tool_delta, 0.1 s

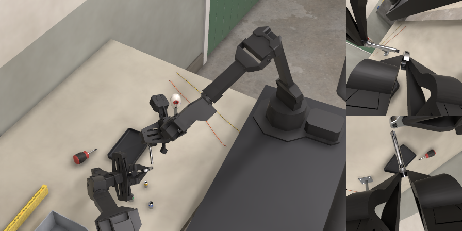R -76 1369 1214, -47 80 37, -83 -26 -49, 11. L -93 1432 1149, 69 39 61, 10 78 -61, 7. Camera 2268, 0 72 70, 100 0 0

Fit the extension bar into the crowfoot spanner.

R499500500501499500495 L497502502501498499495
